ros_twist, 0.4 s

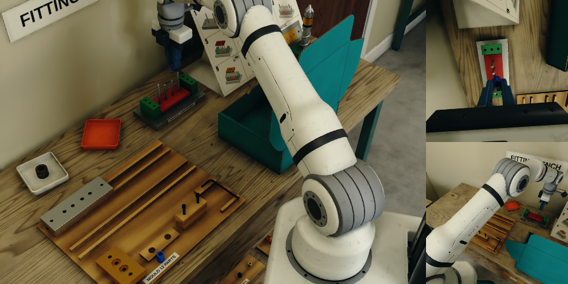R 530 -530 1011, 1 1 -100, -87 49 0, 16. Base. Camera 137 646 1913, 17 -69 -70, -97 -23 0

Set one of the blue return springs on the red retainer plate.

twist: {linear: {x: -0.008, y: -0.043, z: -0.040}, angular: {x: 0.00, y: 0.00, z: 0.00}}
gripper: {position: 0.000}
cmd_vel: {linear: {x: 0.000, y: 0.000}, angular: {z: 0.000}}
